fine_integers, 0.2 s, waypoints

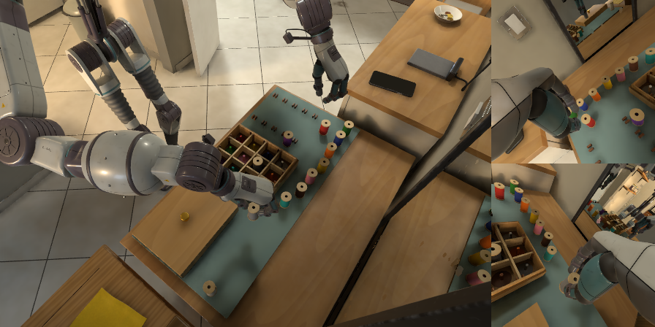R 835 -215 140, -1 0 -100, 84 54 -1, 23, tips 22 36 153, 30 80 154, 6 80 154. L 796 215 183, -1 0 -100, -99 17 1, 13, tips 21 -42 153, 30 -74 154, 6 -75 154. Camera 1025 -485 899, -32 41 -85, 79 61 -1
83473,-21518,14012,-15109,-27465,149,2320,2221,3646,15330,2989,7995,15439,555,8017,15411,79573,21540,18336,20201,-23953,-56,1250,2125,-4154,15311,2965,-7430,15449,621,-7458,15409

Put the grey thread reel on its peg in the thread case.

81287,-16167,14104,-13504,-28211,87,861,2139,4387,15167,2979,7784,15374,588,7454,15226,79587,21545,18355,20203,-23958,-49,1232,2110,-4143,15310,2943,-7360,15448,623,-7466,15406
